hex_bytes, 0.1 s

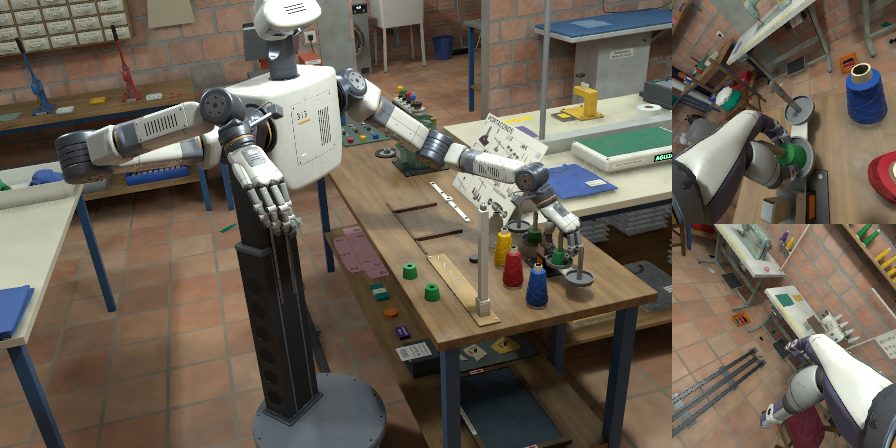R -170 500 1084, 0 100 0, 59 0 -81, 96, tips 15 -12 123, 21 106 124, 4 106 125, -13 107 122, -28 104 102. L 534 890 1523, 1 100 1, -68 0 73, 31, tips 15 -22 124, 24 -67 126, 6 -68 125, -10 -43 56, -22 -42 51. Base. Camera 976, -4 44 90, 100 10 0

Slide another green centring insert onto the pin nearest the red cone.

800800800800800800000800800800800800800800800800800800800800800800800800800800800800B2980084080D8007D980D8017D880E800800800800800800800800800
